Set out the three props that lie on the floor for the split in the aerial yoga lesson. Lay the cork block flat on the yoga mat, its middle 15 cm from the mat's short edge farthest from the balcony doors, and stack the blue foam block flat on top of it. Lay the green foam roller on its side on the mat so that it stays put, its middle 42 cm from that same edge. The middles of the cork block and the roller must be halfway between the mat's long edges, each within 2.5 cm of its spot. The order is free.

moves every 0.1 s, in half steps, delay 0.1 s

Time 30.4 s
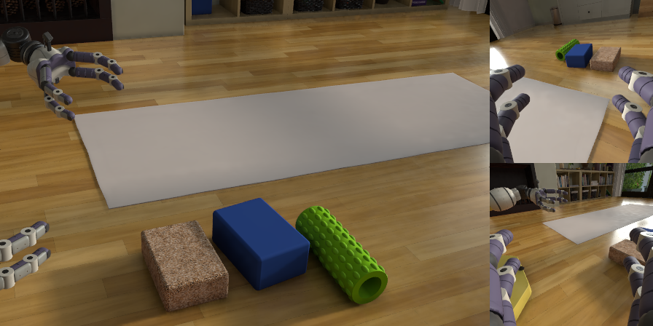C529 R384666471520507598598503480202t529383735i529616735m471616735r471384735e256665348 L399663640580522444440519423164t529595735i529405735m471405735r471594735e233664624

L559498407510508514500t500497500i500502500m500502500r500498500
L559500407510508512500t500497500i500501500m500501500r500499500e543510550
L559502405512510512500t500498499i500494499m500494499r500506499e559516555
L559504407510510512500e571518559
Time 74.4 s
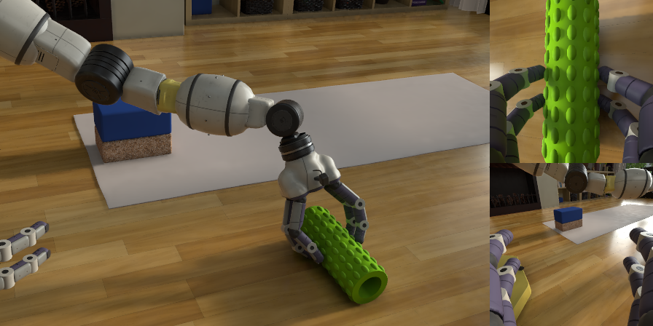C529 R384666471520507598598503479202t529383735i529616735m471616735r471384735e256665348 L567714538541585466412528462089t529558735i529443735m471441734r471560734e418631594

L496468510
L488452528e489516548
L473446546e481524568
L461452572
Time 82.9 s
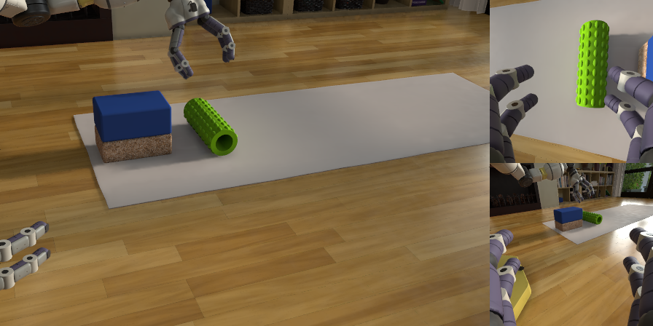C529 R384666471520507598598503479202t529383735i529616735m471616735r471384735e256665348 L477665724543585468414527457132t529578735i529421735m471421735r471579735e334618707

L500496502
hold
hold
hold
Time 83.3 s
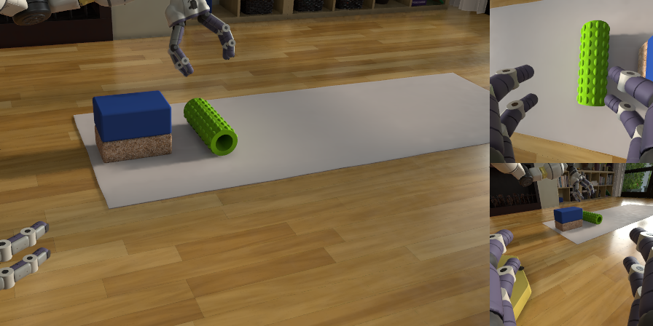C529 R384666471520507598598503479202t529383735i529616735m471616735r471384735e256665348 L477664725543585469414527457132t529578735i529421735m471421735r471579735e334617707

hold
hold
hold
hold
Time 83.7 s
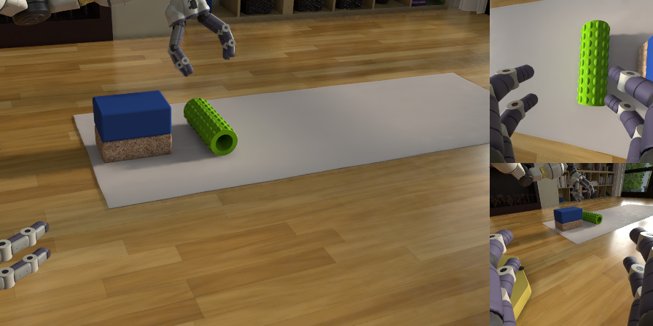C529 R384666471520507598598503479202t529383735i529616735m471616735r471384735e256665348 L477664725543585469414527457132t529578735i529421735m471421735r471579735e334617707

hold
hold
hold
hold
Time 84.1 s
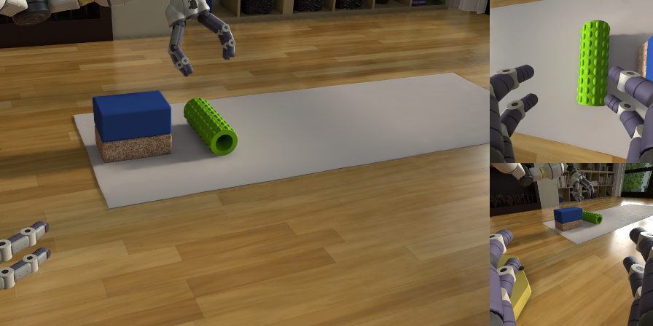C529 R384666471520507598598503479202t529383735i529616735m471616735r471384735e256665348 L477664725543585469414527457132t529578735i529421735m471421735r471579735e334617707

done
